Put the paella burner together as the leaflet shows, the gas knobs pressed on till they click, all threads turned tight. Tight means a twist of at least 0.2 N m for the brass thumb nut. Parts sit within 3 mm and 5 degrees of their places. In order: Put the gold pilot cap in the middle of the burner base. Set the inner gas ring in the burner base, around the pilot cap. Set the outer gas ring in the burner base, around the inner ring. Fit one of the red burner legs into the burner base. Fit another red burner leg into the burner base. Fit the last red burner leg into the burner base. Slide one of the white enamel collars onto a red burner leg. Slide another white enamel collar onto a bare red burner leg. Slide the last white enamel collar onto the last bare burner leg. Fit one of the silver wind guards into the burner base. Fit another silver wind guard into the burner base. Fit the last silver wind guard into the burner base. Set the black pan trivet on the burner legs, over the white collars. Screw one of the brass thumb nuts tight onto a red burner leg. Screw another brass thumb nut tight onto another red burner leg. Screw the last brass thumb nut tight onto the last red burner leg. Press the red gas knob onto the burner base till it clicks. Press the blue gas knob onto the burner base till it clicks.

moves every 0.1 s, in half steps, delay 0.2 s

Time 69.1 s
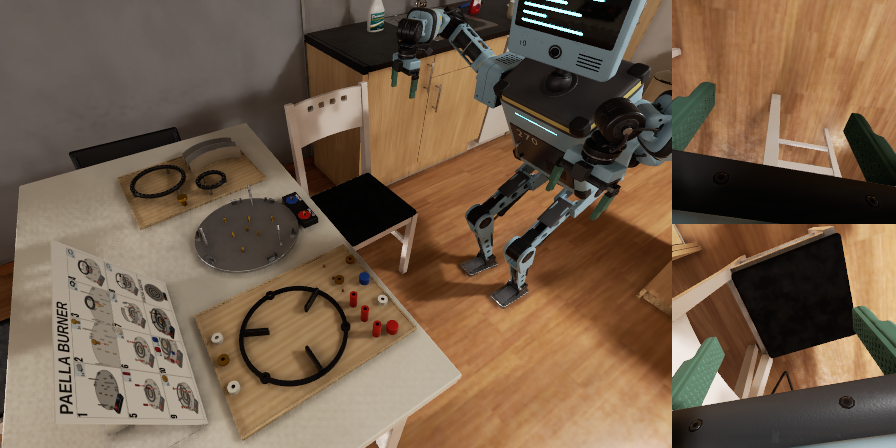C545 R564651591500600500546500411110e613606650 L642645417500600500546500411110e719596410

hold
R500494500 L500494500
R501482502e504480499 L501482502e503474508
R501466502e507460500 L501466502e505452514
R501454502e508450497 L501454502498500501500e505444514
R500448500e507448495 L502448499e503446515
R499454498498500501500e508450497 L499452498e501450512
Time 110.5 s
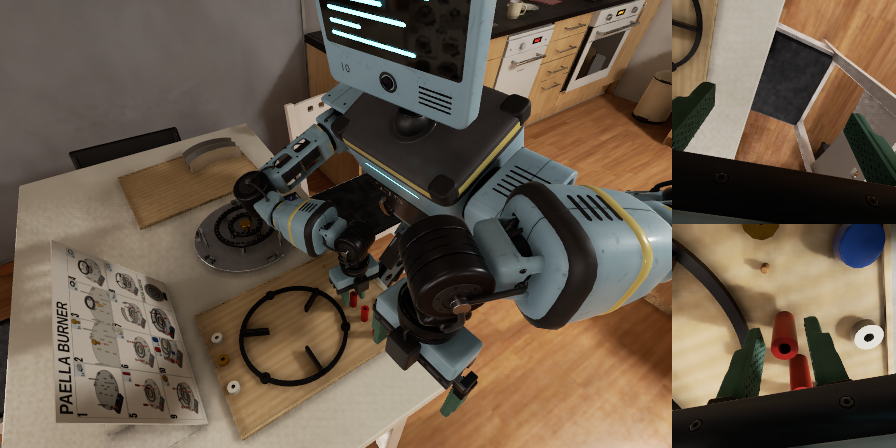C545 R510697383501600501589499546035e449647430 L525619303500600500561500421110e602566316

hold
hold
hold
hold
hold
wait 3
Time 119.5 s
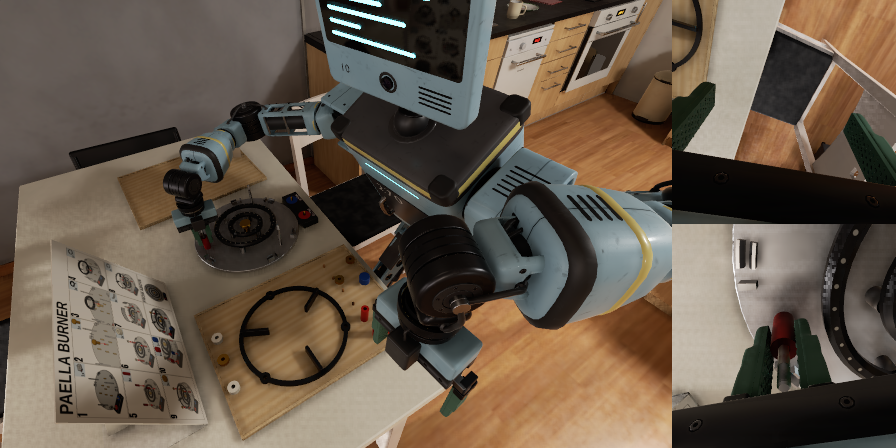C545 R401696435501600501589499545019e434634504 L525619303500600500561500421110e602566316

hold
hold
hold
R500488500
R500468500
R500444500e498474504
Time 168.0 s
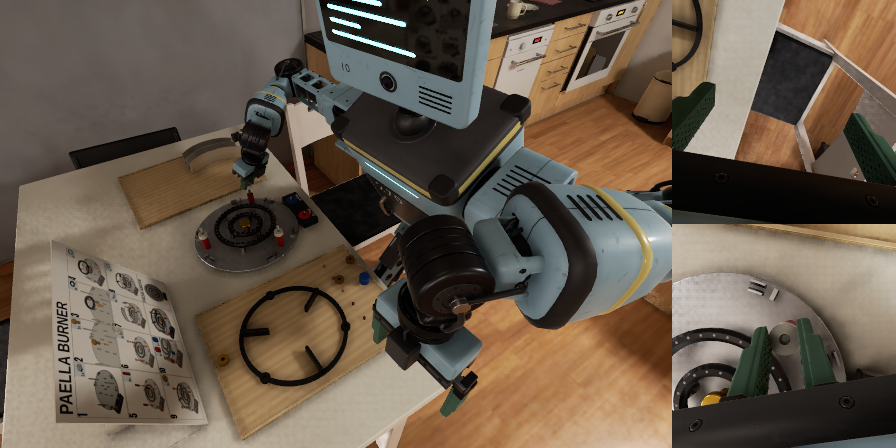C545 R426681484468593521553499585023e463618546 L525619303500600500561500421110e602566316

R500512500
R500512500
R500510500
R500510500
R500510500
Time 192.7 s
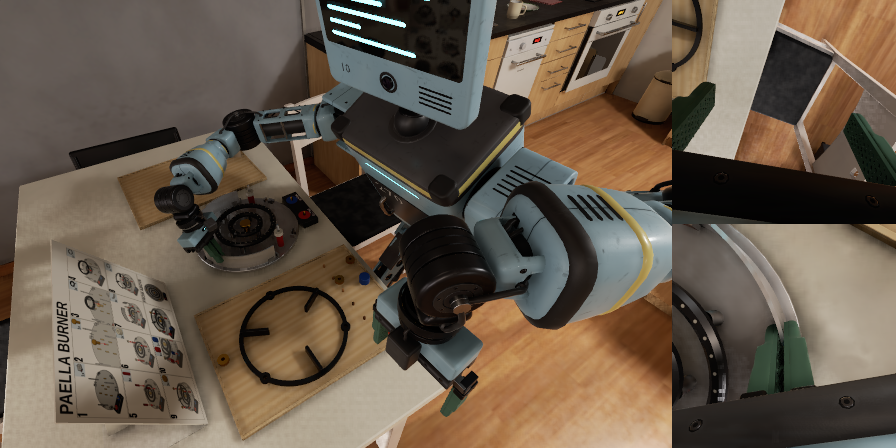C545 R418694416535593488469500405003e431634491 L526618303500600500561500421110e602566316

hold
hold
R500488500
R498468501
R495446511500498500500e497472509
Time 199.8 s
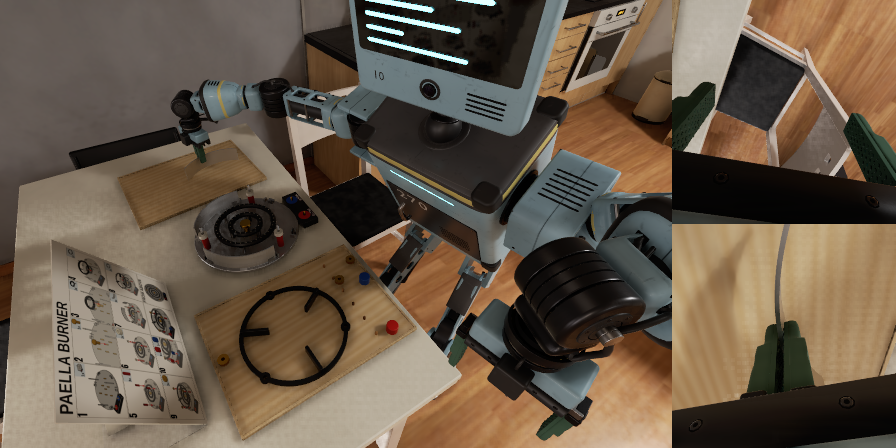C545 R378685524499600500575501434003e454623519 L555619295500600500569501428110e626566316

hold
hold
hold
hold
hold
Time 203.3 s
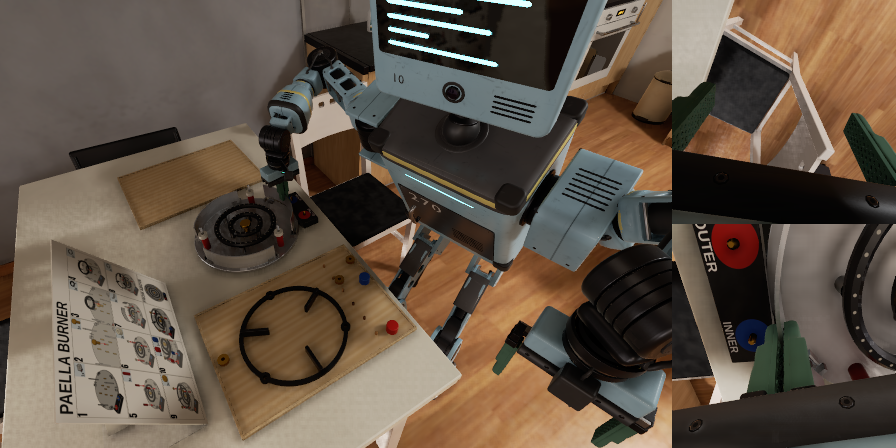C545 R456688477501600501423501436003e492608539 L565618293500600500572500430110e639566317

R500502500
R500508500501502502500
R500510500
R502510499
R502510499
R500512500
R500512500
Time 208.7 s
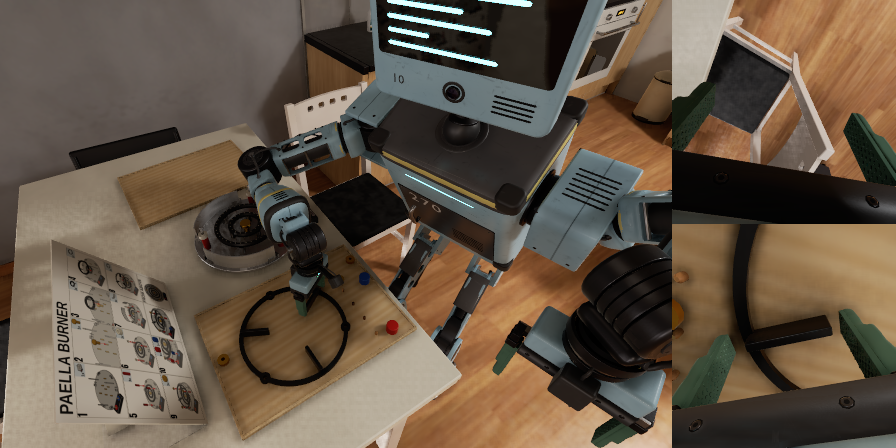C545 R483701386500600501457501410089e448643454 L565619293500600500572500430110e639566317

R500500500500500500500
R500500500500500500460
R500500500500500500460
R500500500500500500460
R500500500500500500460
R500500500500500500490
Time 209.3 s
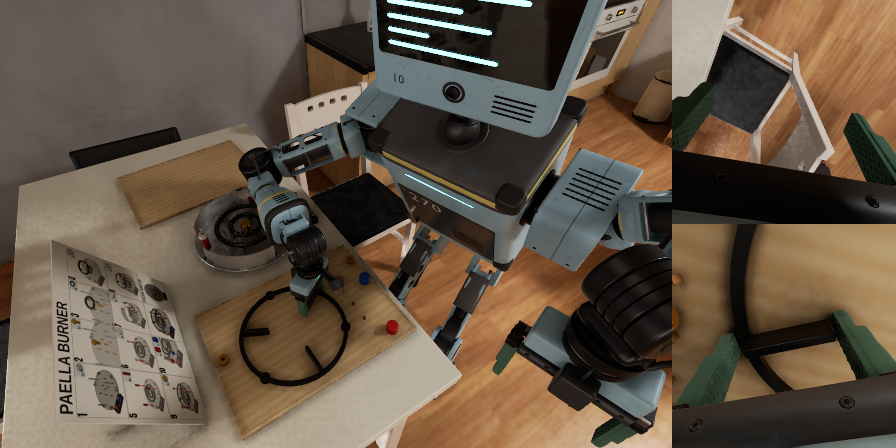C545 R483702386500600501457501410073e448644454 L565619293500600500572500430110e639566317

R500500500500500500490
R500500500500500500490
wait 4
R500480500
R500460500e493476497
R499444498
R500432500
R498428501
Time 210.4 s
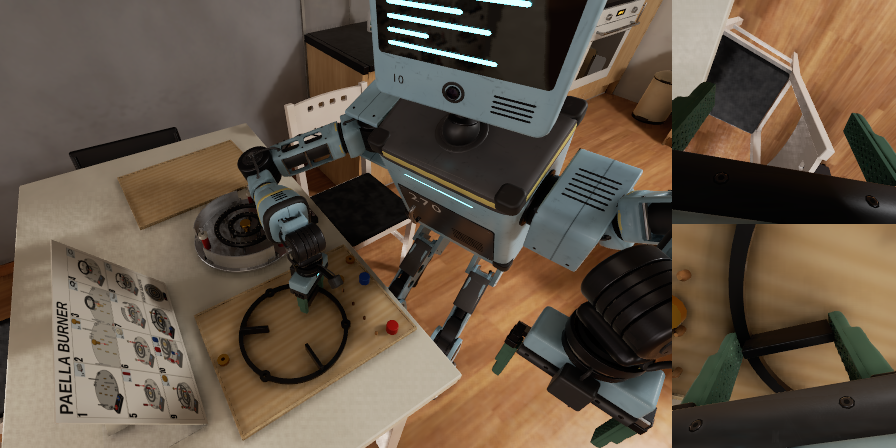C545 R483698386501600502457502410073e448642453 L565619293500600500572500430110e639566317

R497430502497502502500
R489434520497506502500
R481438543496510501500
R467456572497514499500e489470586
R457480593498518501500e496476613
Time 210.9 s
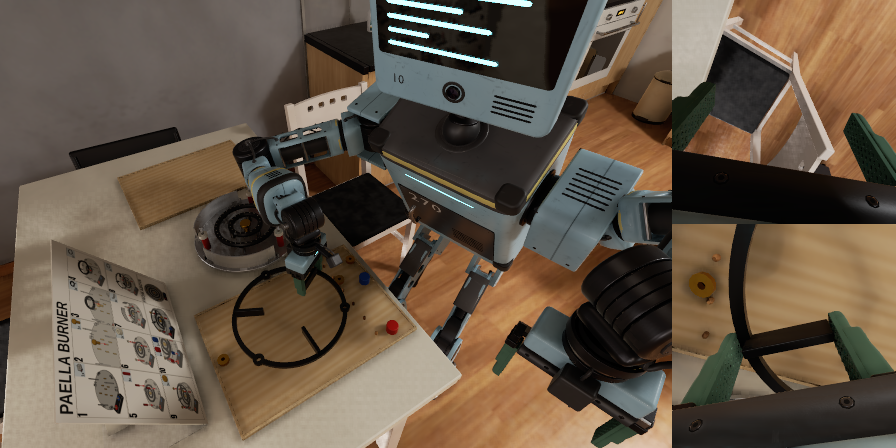C545 R482680388501600502455502411073e446634454 L565619293500600500572501430110e639566317

R451492602497522502500e506478632
R451496605498522501500e520480637
R452498606499522503500e533476638
R454498605498522504500
R454498605499522503500
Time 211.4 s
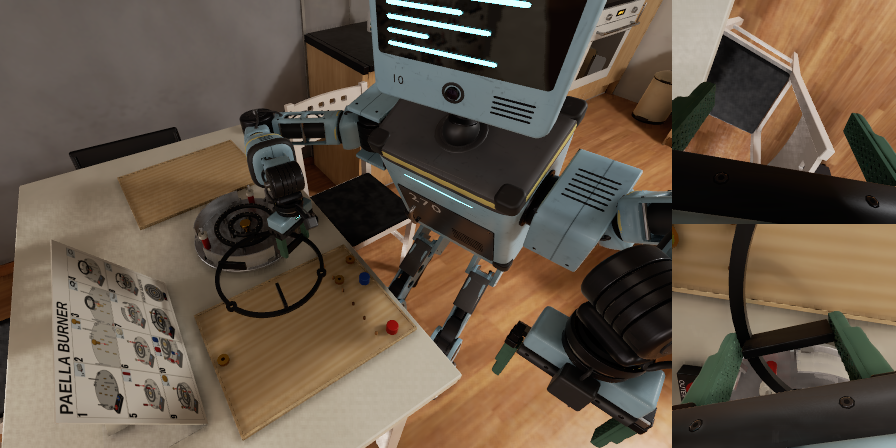C545 R471675413502600501440502420073e447628485 L565618293500600500572501430110e639566317

R451498605499522503500
R451498605498522504500
R452496606498524504500e586462603
R454496602499522503500
R456498591499520503500
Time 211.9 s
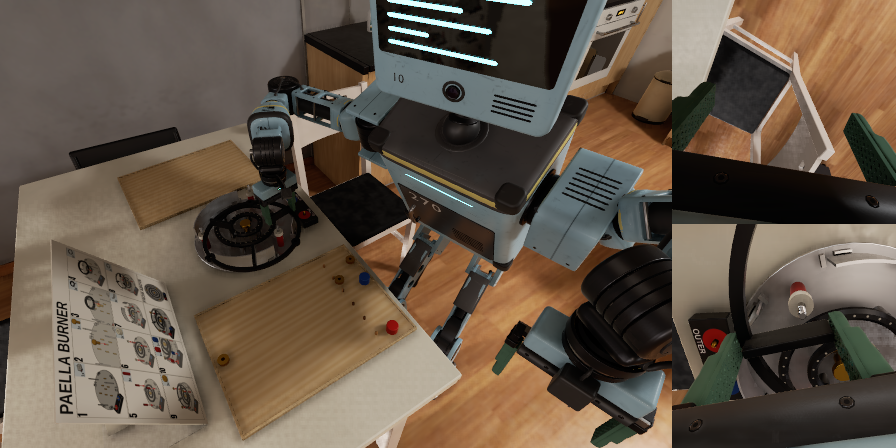C545 R458675443502600501425502434073e464618519 L565619293500600500572501430110e639566317

R470504565498514504500
R482508537498510504500
R491506516
hold
hold
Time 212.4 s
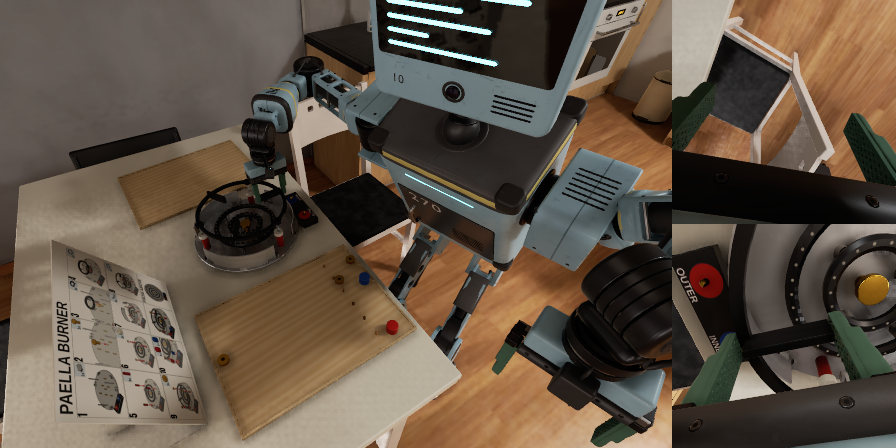C545 R449676465501600501415502447073e480612533 L565618293500600500572501430110e639566317

hold
R500496500498500504500
R500498500496500505500
R499500498
R499504498496500505500
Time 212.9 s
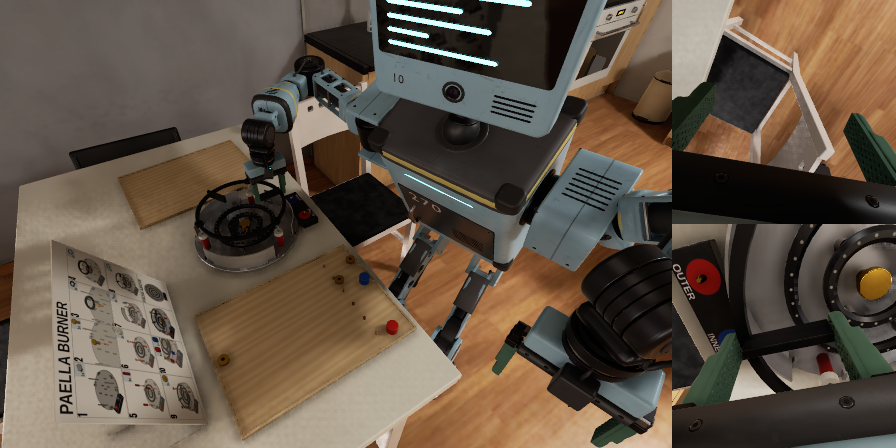C545 R449677465501600501415501448073e480612534 L565619293500600500572500430110e639566317

R499508498
R499508498498498504500
R501506497
R500506500498500504500
R500506500
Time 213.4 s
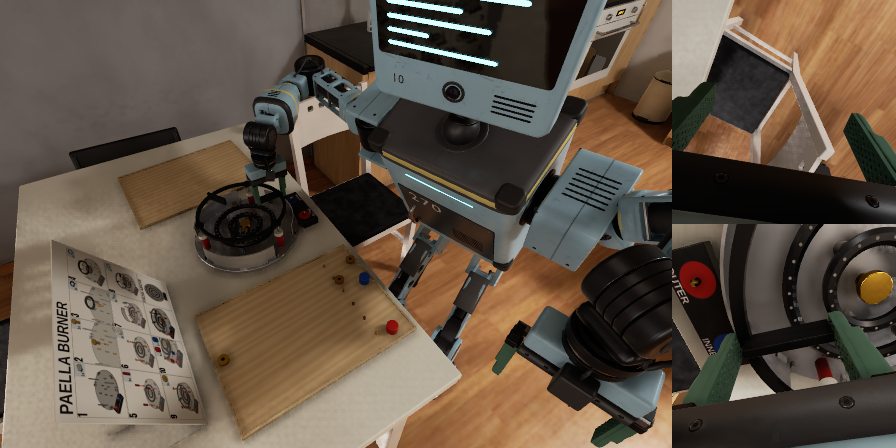C545 R448679465500600500415499447073e481611534 L565619293500600500572500430110e639566317

R500506500
R499506498
R499506498
R500508500
R500508500
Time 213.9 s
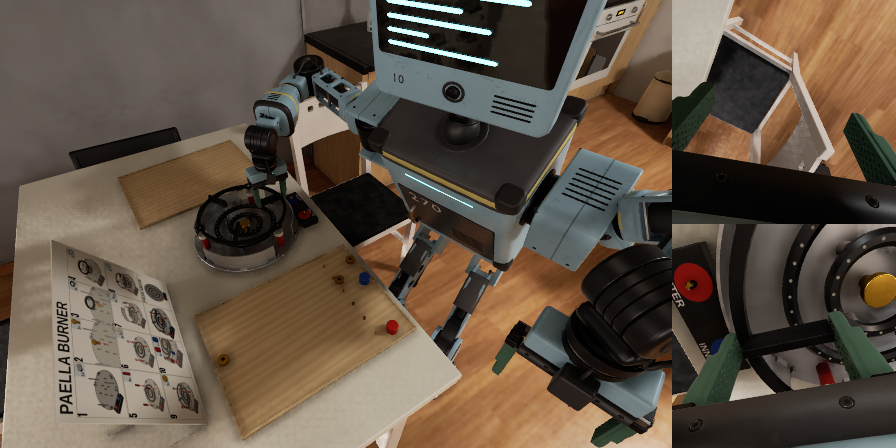C545 R448682465499600500415499447073e480611534 L565619293500600500572500430110e639566317

R499506498
R499506498
R500506500
R500506500
hold
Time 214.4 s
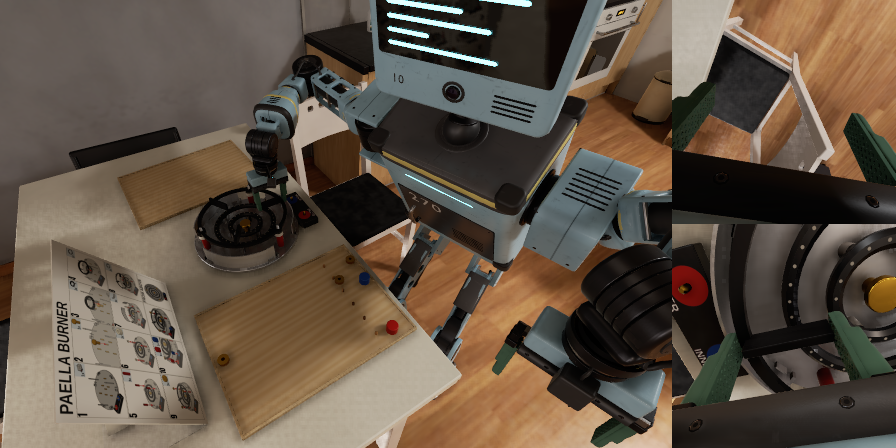C545 R448685465498600499415498447073e480611533 L565619293500600500572500430110e639566317

R500500500500500500500
hold
hold
R499500498501500502510
hold
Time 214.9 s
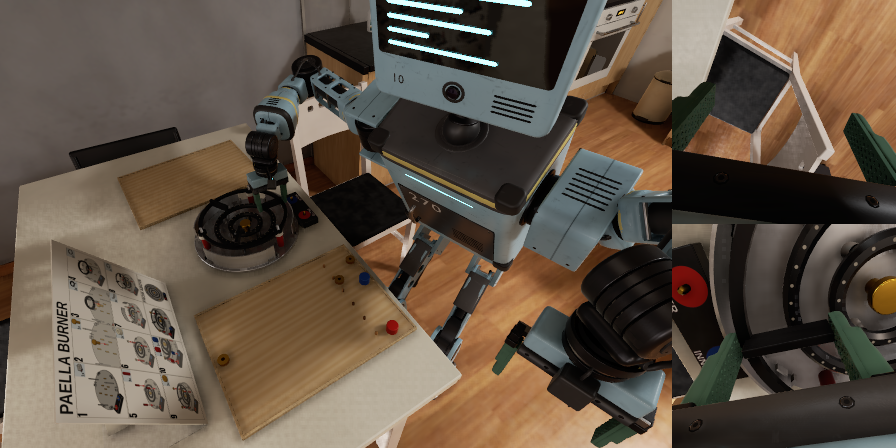C545 R448686465499600500415499447073e479612533 L565619293500600500572500430110e639566317

hold
R501500502498500501500
R501488502
R501466502e511504509
R499452484499490498497
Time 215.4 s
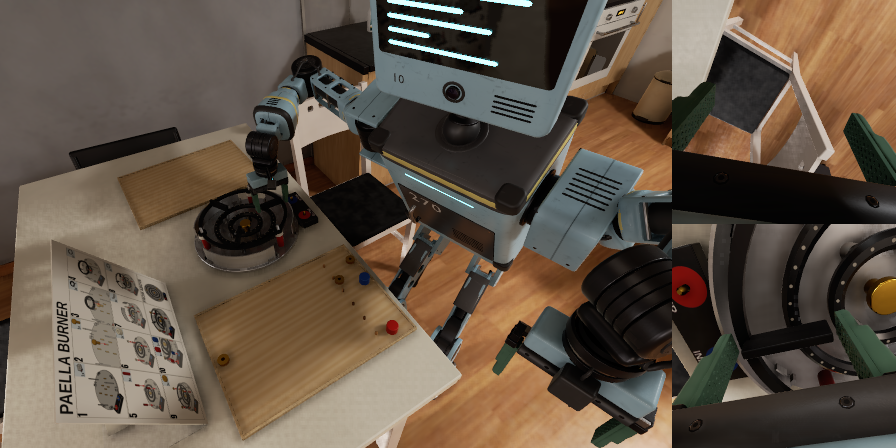C545 R448686465499600500415499447083e479612533 L565619293500600500572500430110e639566317

R496450452501470497500
R490468419502450499493
R486494393501436502500
R485512381501426502496
R486516378502424499500
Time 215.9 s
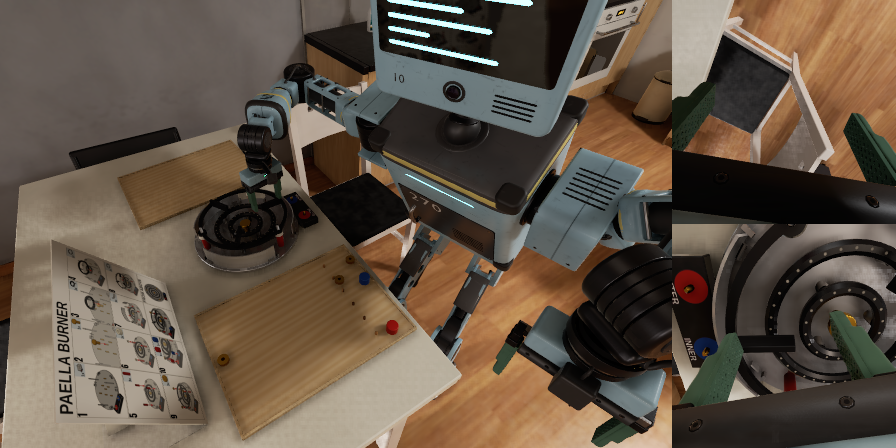C545 R447675452500600500433500426075e472615528 L565619293500600500572500430110e639566317

R486516375500424500495
R486516375500424500500
R485514377500424500495e454528381
R486514378498424501500e466518385
R486514378498422501496
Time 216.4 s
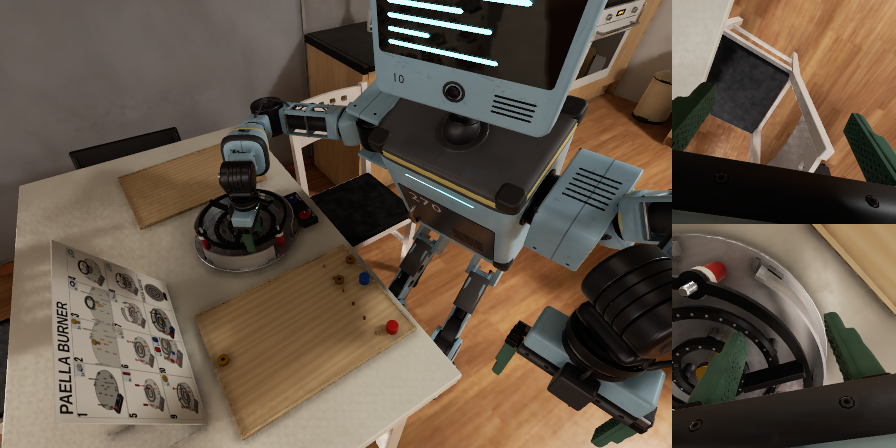C545 R443680418501600501500501400061e450627497 L565619293500600500572500430110e639566317

R485516377498422501500
R483516378498424501495
R484516379500424500500
R485516377498424501495e515496378
R485514377498424501500e526494377
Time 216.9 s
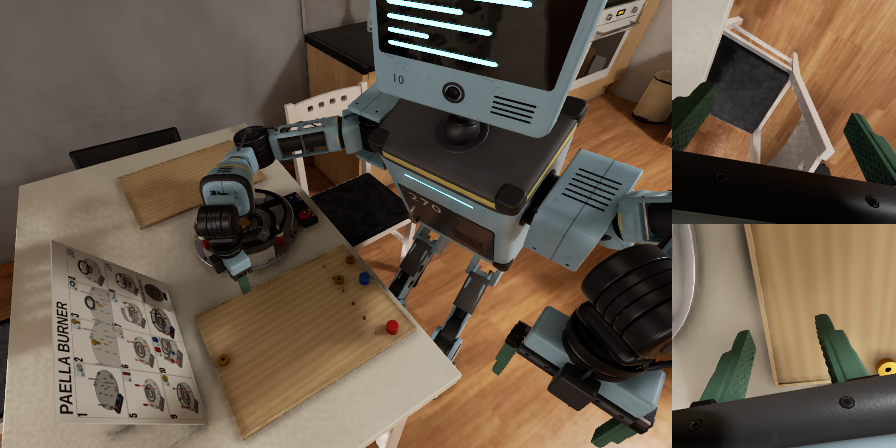C545 R438685384501600501568500427052e445632463 L565619293500600500572500430110e639566317

R483514385499428503496e537496382
R487514397498436501500
R487514411498444501500
R489522439498462501500
R492530467497478502500
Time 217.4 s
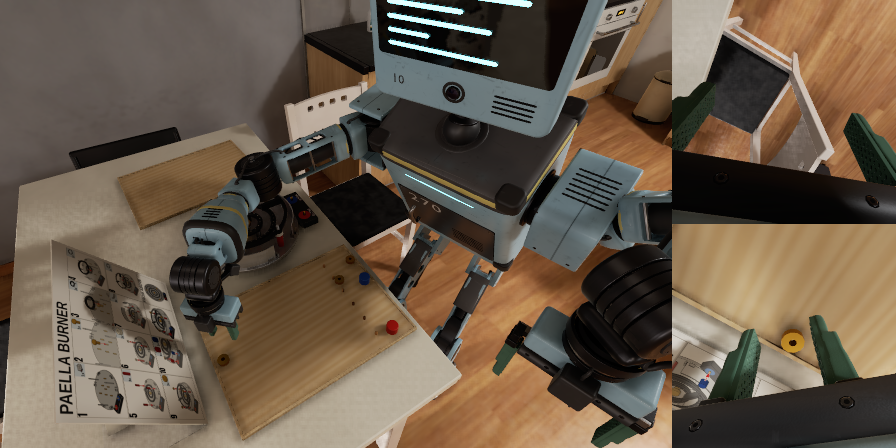C545 R435689353502600501599498485043e453632429 L565619293500600500572500430110e639566317

R492522489
hold
R497500499
hold
hold
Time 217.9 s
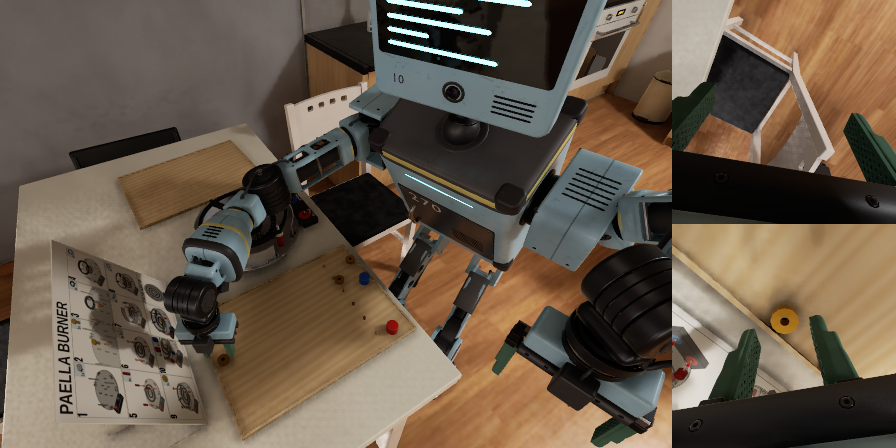C545 R433693346501600500600499500043e460633418 L565618293500600500572500430110e639566317

R500518500
R502534499501500502500
R501538497
R499530498
R500518500
hold
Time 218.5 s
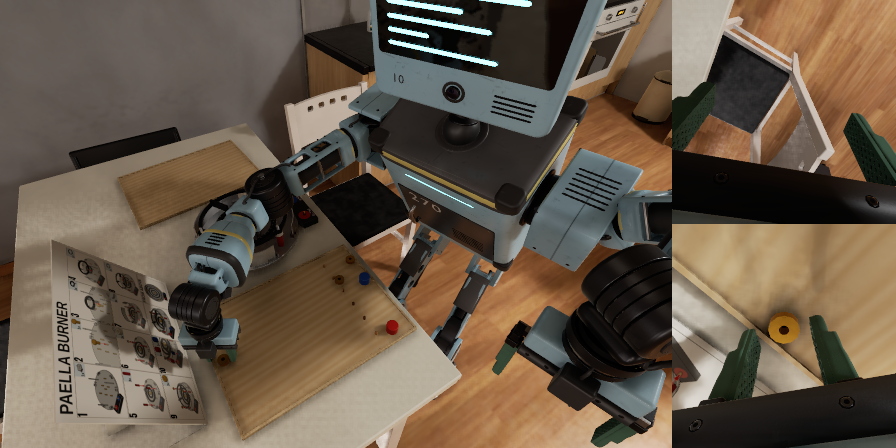C545 R433699346500600501600500500043e461635416 L565619293500600500572500430110e639566317

hold
R500500500500500500460
R500500500500500500460
R500500500500500500460
hold
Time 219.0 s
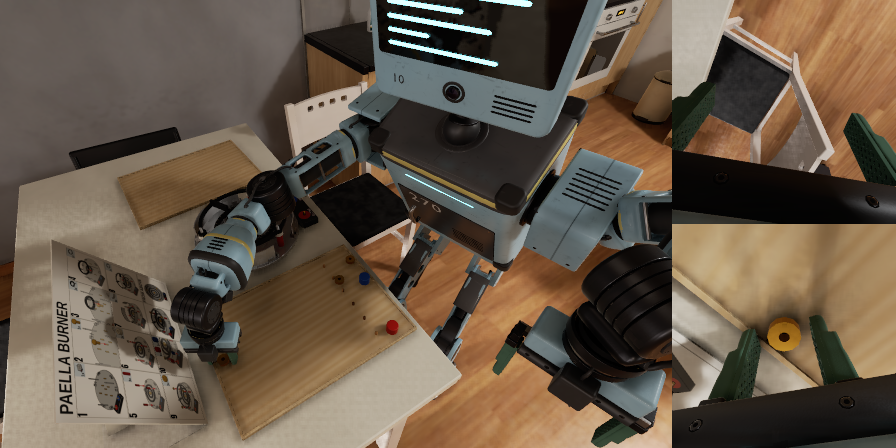C545 R433701346500600501600500500041e462637416 L565619293500600500572500430110e639566317

hold
hold
R498478504500498500500
R495458513500494500500
R483452546500478500500
R472458578502460499500e446478586
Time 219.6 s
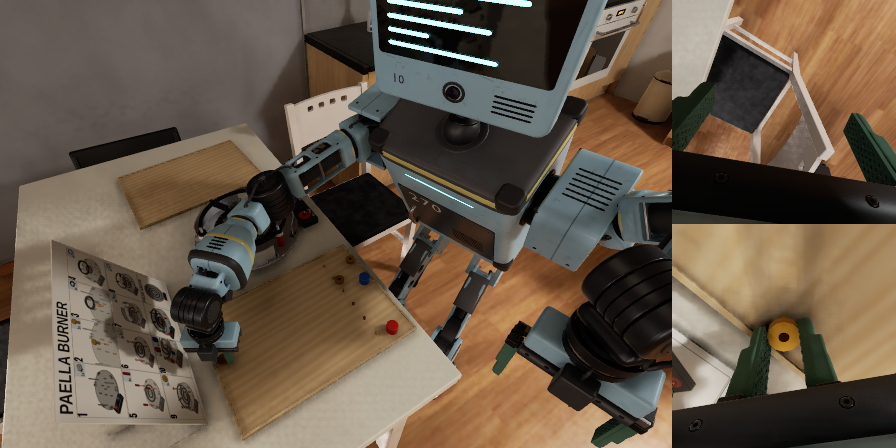C545 R433700346500600501600500501025e461636417 L565619293500600500572500430110e639566317

R460466601501450497500e445482604
R458474612501444497500e453486611
R458474615500442500500e462484614
R459476613500442500500
R457476613502444499500
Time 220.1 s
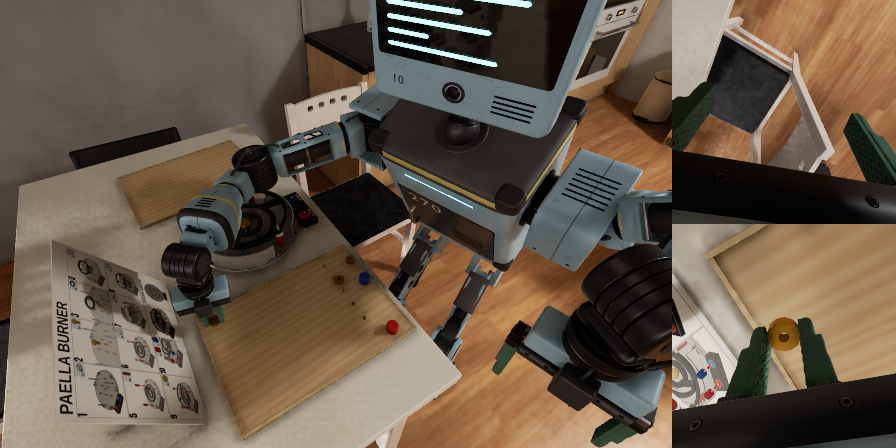C545 R425689367500600500593500537025e448631440 L565618293500600500572501430110e639566317

R458476615502444499500
R458476612500442500500
R458476612500442500500
R458476612502444499500e509482586
R458476612500444500500e513480581
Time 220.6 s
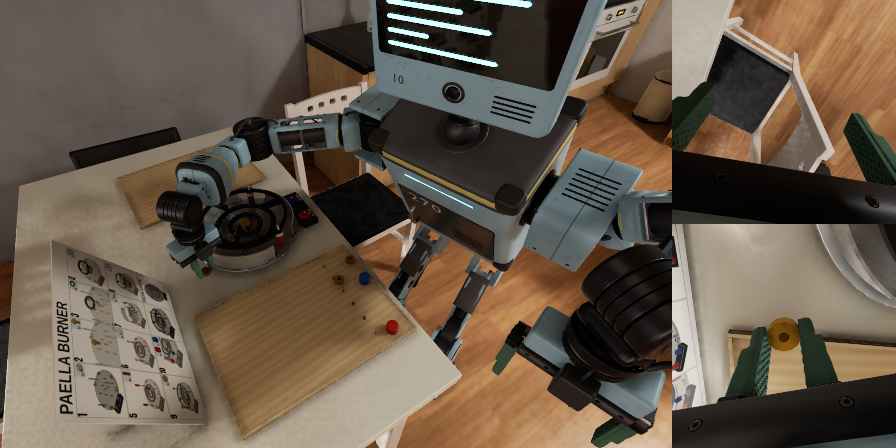C545 R414682399500600500559500581025e444628470 L565619293500600500572501430110e639566317

R459476609500444500500e516482576
R461480602500448500500
R473492573500462500500
R484504543501476502500
R492506520
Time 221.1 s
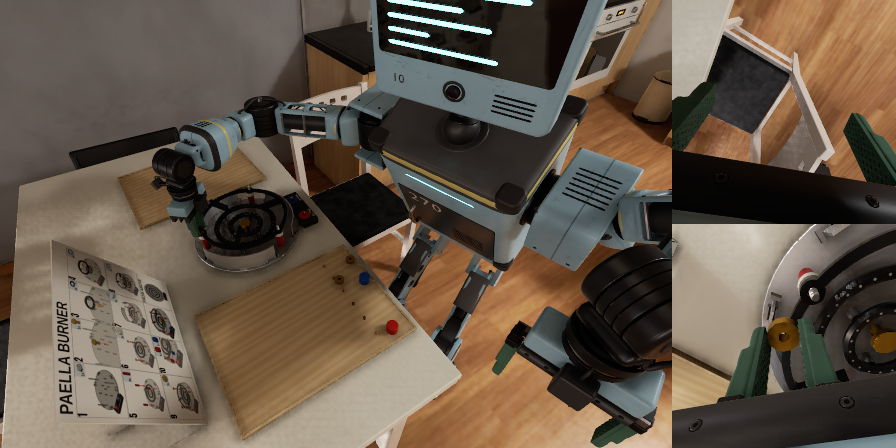C545 R403676429500600499511501599025e448623492 L565619293500600500572500430110e639566317

hold
R500500500500500500500
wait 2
R500504500
R500508500
R499510498
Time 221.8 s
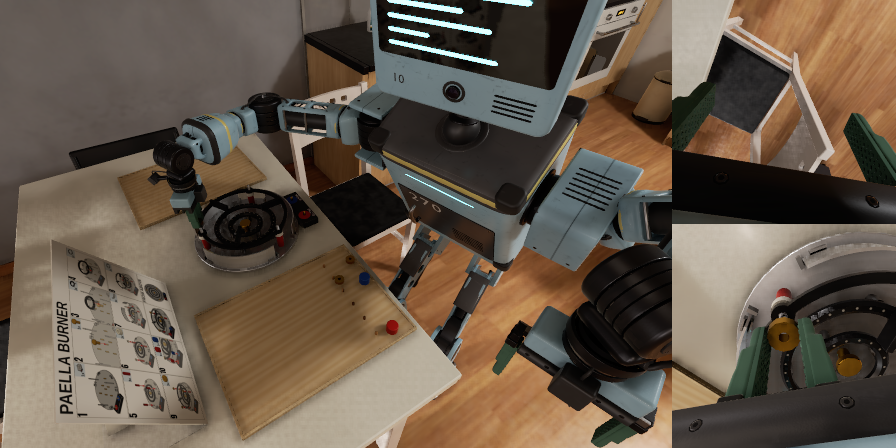C545 R401676435500600500500500600025e450623495 L565618293500600500572500430110e639566317

R501510497
R502510499
R500508500
R500508500
R500510500
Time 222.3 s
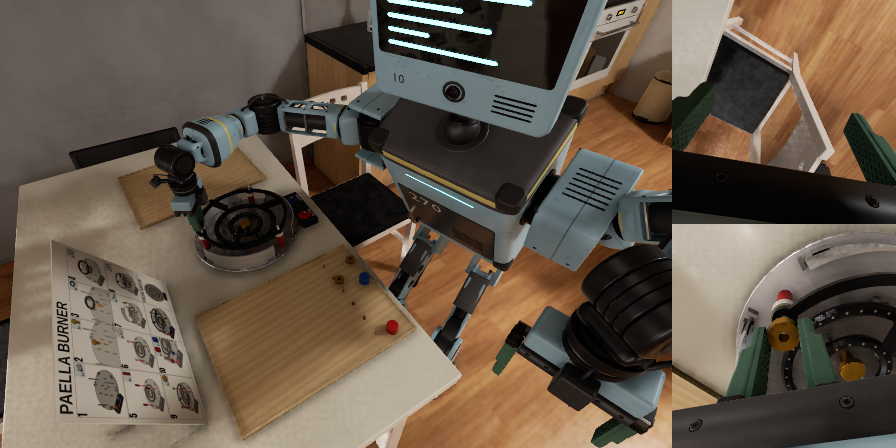C545 R401679435500600500500500600025e449624495 L565619293500600500572500430110e639566317

R500510500
R500510500
R500508500
R500508500
hold
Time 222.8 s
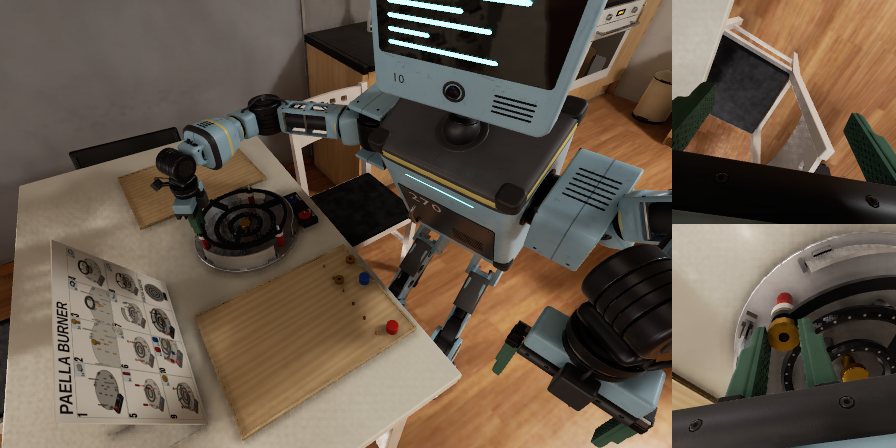C545 R401681435500600500500500600025e449624495 L565619293500600500572500430110e639566317

R500502500
hold
hold
R500502500499546498500
R500502500499594498500
R500502500499610498500e500498500
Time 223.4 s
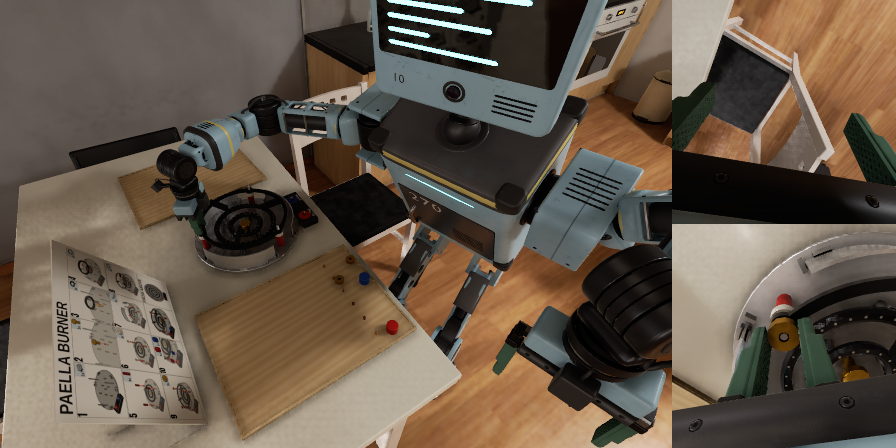C545 R401682435500600500505500600025e449625495 L565619293500600500572500430110e639566317

R500502500500610500500
R500502500500610500500
R500502500501608497500
R500502500499608498500e499498498
R500502500500610500500
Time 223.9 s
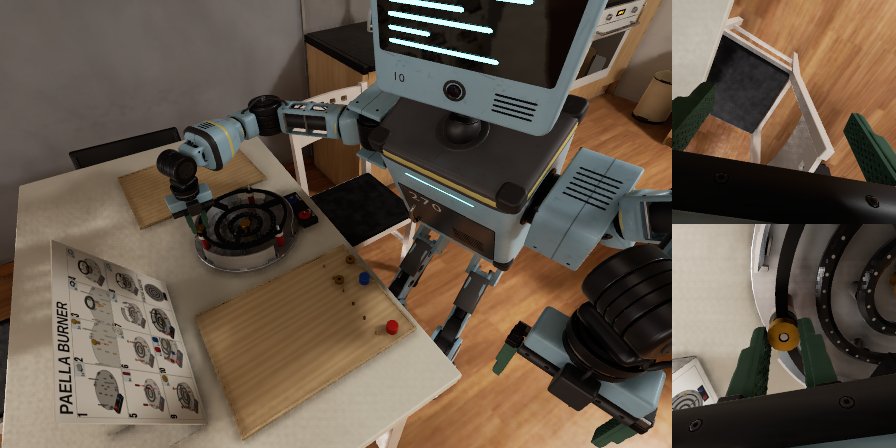C545 R401682435500600499588500547025e450625495 L565619293500600500572500430110e639565317

R500502500500610500500
R500502500499610498500
R500502500501610497500e499500498
R500502500501610497500
R500502500499610498500
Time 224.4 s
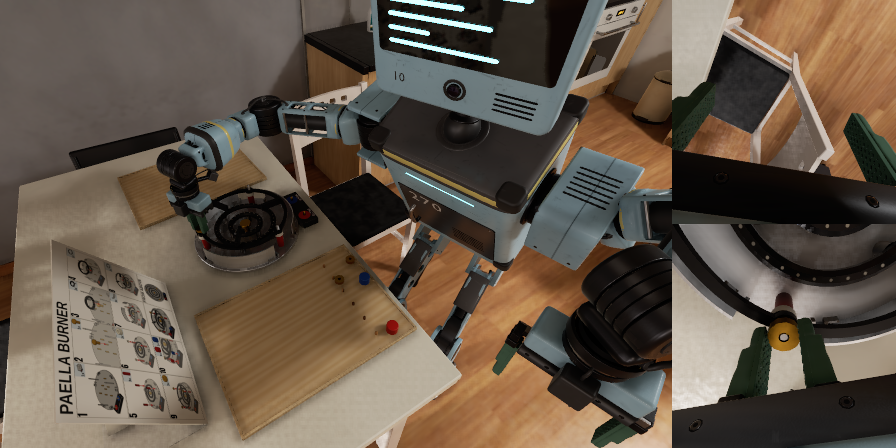C545 R401682435500600499584500447024e450625495 L565619293500600500572500430110e639565317

R500502500500610500500
R500502500499610498500e500498500
R500502500499610498500
R500502500499610498500
R502502499500610500500e500500500
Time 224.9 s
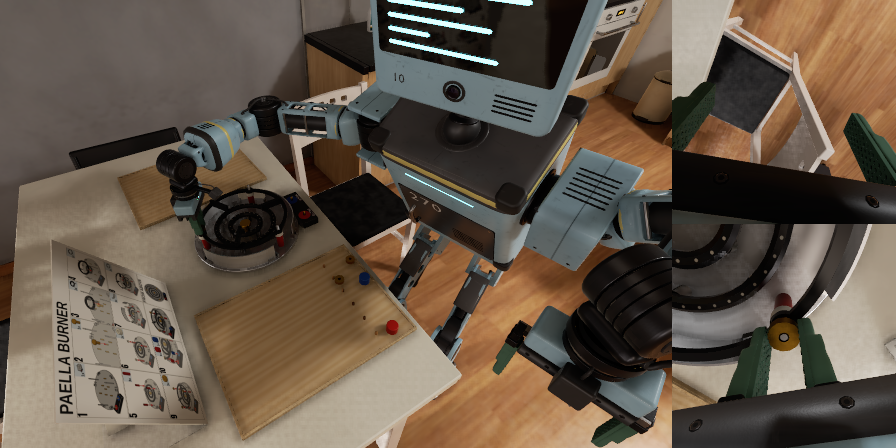C545 R401683435500600500495500400024e449625495 L565618293500600500572500430110e639566317

R502502499500610500500
R500502500499608498500
R500502500499610498500e500500500
R500502500499610498500
R500502500499610498500
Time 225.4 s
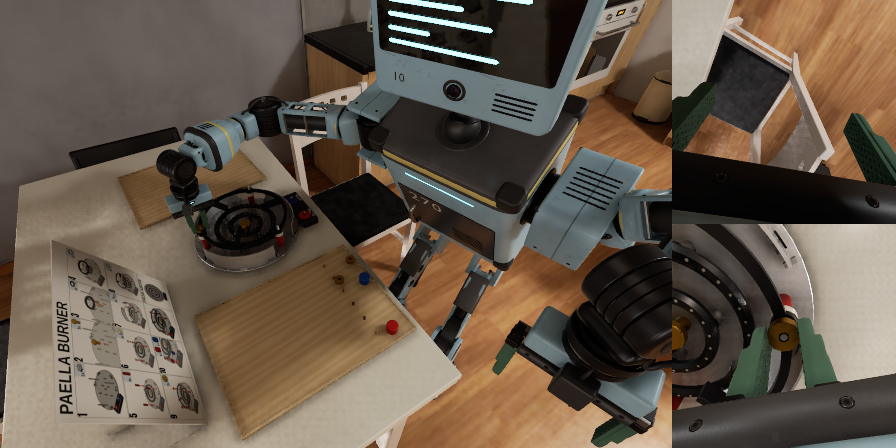C545 R401683435500600500411500455024e450626495 L565619293500600500572500430110e639565317

R500502500500602500500e498494501
R500502500500562500500
R500502500499522498500
hold
hold
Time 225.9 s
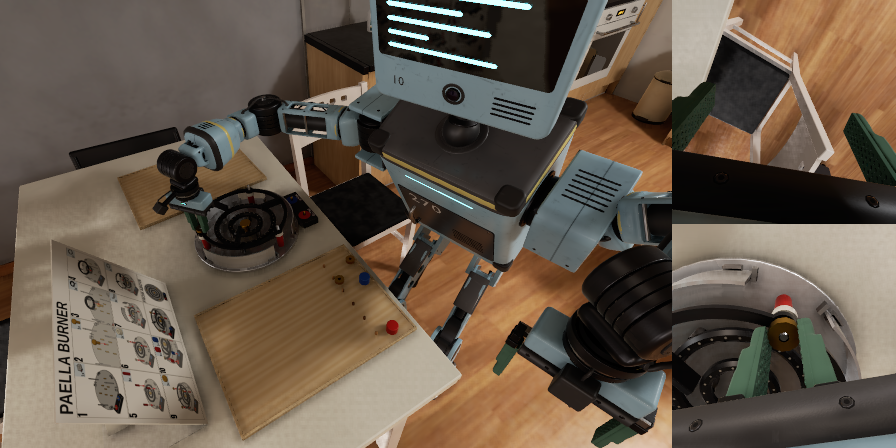C545 R401683435500600499406500533024e449625495 L566619293500600500572501431110e639566317

R500502500500498500510
R500502500500498500509
hold
hold
R500500500500492500500
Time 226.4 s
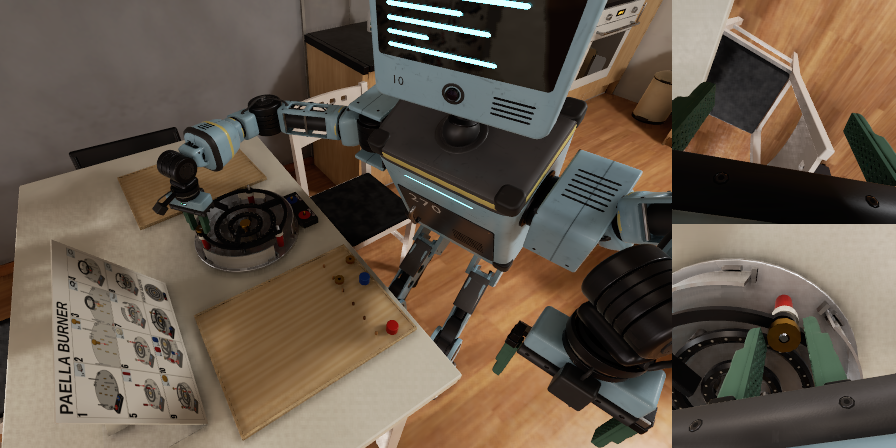C545 R401683435500600500406500533033e449625495 L565619293500600500572500430110e639566317

R500502500500452500500
R500502500500408500500
R500502500500388500500
R500500500500384500500
R500500500501384502500
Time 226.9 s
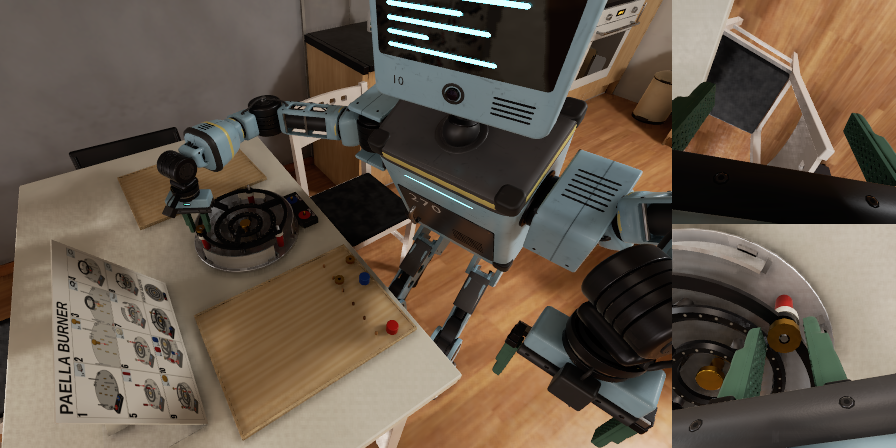C545 R401683435500600499401500486033e449625495 L565619293500600500572500430110e639566317

R499500498499384503500e500496500
R502500499500386500500
R500500500500386500500
R500502500500384500500
R500500500500384500500
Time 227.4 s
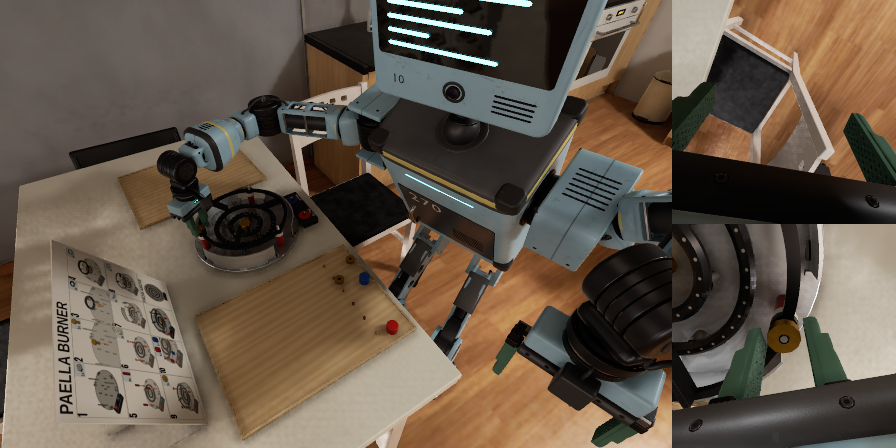C545 R401683435500600500468500405033e450625495 L565618293500600500572500430110e639566317

R500500500501384502500e500496500
R500500500501384502500
R500498500500384500500
R500500500500384500500
R500500500500386500500e500496500
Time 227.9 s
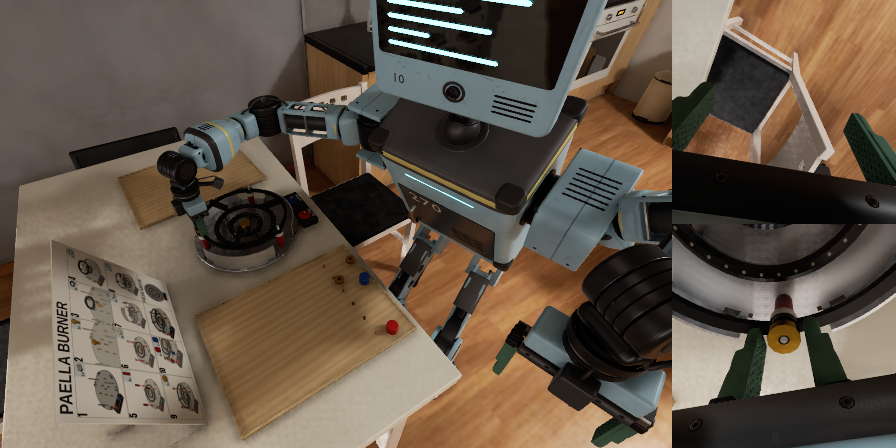C545 R401683435500600500571500429033e450625495 L565618293500600500572500430110e639566317

R500500500500386500500
R499500498498386501500
R500502500499384503500
R500500500501384502500e500496500
R500500500501384502500
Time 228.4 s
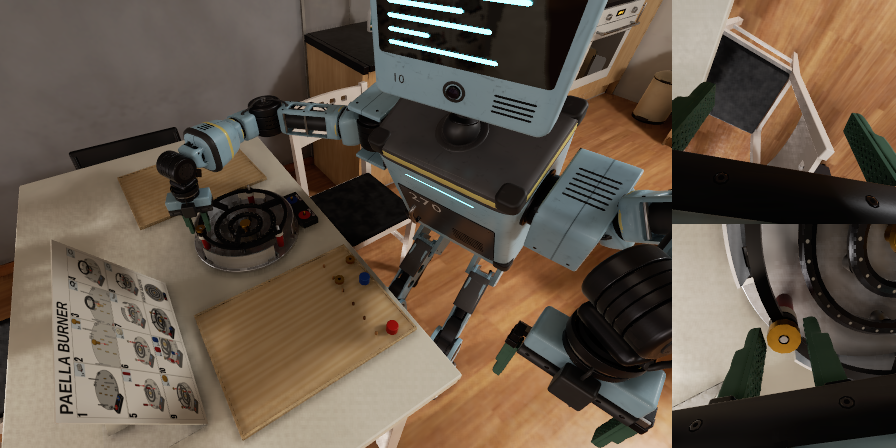C545 R401683435501600499595500531033e449625495 L565619293500600500572500430110e639566317

R500498500500384500500
R501500502500386500500
R500500500498386501500e498494501
R500500500498384501500
R500498500501384502500
